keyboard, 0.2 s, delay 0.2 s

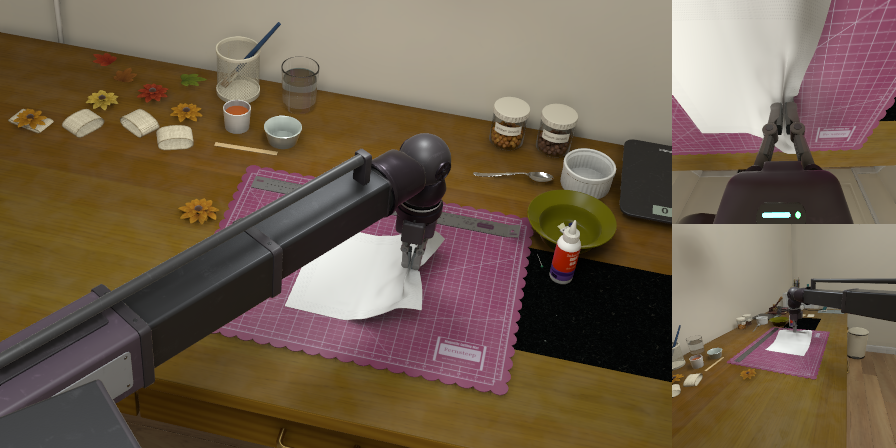R 178 1156 1246, 0 100 0, 97 0 -23, 2. Camera 1967, 4 66 75, 100 -5 0

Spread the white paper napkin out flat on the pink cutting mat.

> d1 z3
